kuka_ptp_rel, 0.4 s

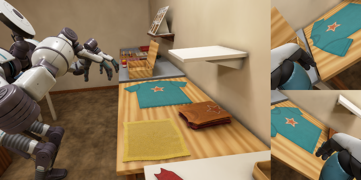R joints 116 52 -60 136 65 -103 74, 602 -140 216, 0 0 -100, 100 0 0, 109, tips 21 -7 153, 30 122 155, 6 123 154. L joints 69 54 -16 135 51 -102 44, 623 287 125, 0 0 -100, -100 0 0, 109, tips 22 7 153, 30 -122 155, 6 -123 154. Torso joints 290. Base. Camera 763 -1008 493, 5 92 -40, 99 -8 -7

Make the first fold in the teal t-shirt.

R: PTP_REL {A1 -1.44, A2 -0.93, A3 -1.16, A4 -4.25, A5 -3.17, A6 2.49, A7 -3.17}
R: GRIP(77.1)
R: SET_thumb({thumb_x 0.2, thumb_y 14.3, thumb_z 0.1})
R: SET_index({index_x -0.2, index_y -13.5, index_z 0.1})
R: SET_middle({middle_x 0.1, middle_y -14.3, middle_z 0.0})
L: PTP_REL {A1 3.58, A2 -2.20, A3 -3.41, A4 -3.77, A5 -1.68, A6 0.32, A7 -1.18}
L: GRIP(77.1)
L: SET_thumb({thumb_x 0.3, thumb_y -14.3, thumb_z 0.1})
L: SET_index({index_x -0.2, index_y 13.5, index_z 0.1})
L: SET_middle({middle_x 0.1, middle_y 14.3, middle_z 0.0})
SET_torso({t1 -1.3})
